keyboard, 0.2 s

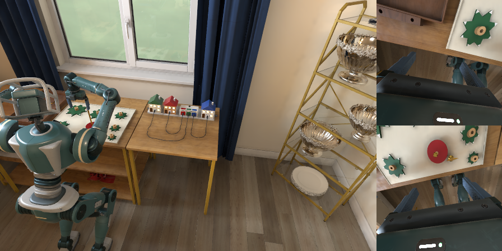R -686 893 1267, 0 100 0, 99 0 -14, 110. L -1062 995 1283, 0 100 0, 99 0 -14, 110. Base. Camera 1147, 3 63 78, 100 -4 0

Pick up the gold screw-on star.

-
